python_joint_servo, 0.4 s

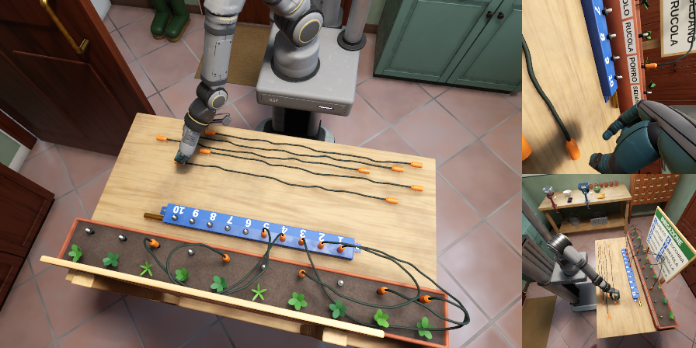R joints 48 26 10 132 3 -27 -56, 399 -277 63, 0 -56 -83, 100 -1 1, 12, tips 13 22 104, 13 57 105, 5 37 63. Torso joints 578. Base. Camera 780 77 892, -40 -12 -91, -20 98 -4
arm.servo_j([0.839, 0.460, 0.181, 2.297, 0.060, -0.464, -0.973])
arm.gripper.move(0.012)
arm.move_thumb(0.013, 0.022, 0.104)
arm.move_index(0.013, 0.057, 0.105)
arm.move_middle(0.005, 0.037, 0.063)
torso.move(0.578)
base.move(0.000, 0.000, 0.000)

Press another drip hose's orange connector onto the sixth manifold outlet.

arm.servo_j([0.817, 0.487, 0.164, 2.297, 0.078, -0.493, -0.997])
arm.move_thumb(0.012, 0.021, 0.104)
arm.move_index(0.013, 0.056, 0.105)
